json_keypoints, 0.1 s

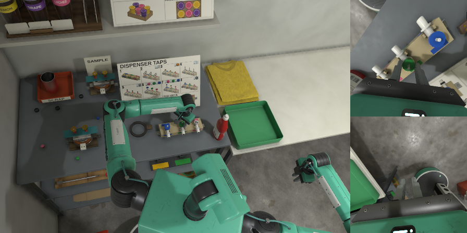R 452 -479 167, -1 0 -100, -95 -30 0, 17. L 619 141 71, -1 0 -100, 42 91 0, 32. Base. Camera -205 86 1453, 53 6 -85, 28 -96 10
{"right": {"points": [452.2, -479.2, 287.2, 469.3, -473.1, 167.2, 433.9, -484.1, 167.3]}, "left": {"points": [620.1, 140.7, 190.7, 630.0, 164.3, 70.5, 608.3, 116.8, 70.8]}, "base": [0.0, 0.0, 0.000]}

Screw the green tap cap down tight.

{"right": {"points": [452.0, -479.1, 287.1, 469.2, -473.1, 167.1, 433.9, -484.1, 167.2]}, "left": {"points": [619.3, 142.0, 189.3, 631.3, 172.9, 69.2, 605.0, 111.0, 69.5]}, "base": [-0.1, -0.1, 0.000]}
